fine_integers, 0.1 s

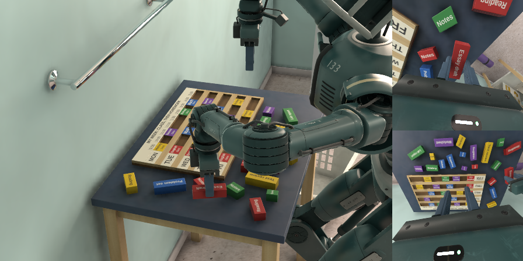R 328 -90 290, 0 0 -100, 1 100 0, 33. L 420 178 62, -1 0 -100, -17 98 0, 29. Base. Camera 289 1384 983, 11 -84 -52, -99 -11 -3
32814,-9008,29023,-166,-31413,6,3260,42039,17795,6175,2734,-31237,-9,2871,0,0,0

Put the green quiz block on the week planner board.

31688,-5436,24039,-574,-31409,9,3259,41559,19314,7444,2739,-31224,5,1749,-17,-5,-1
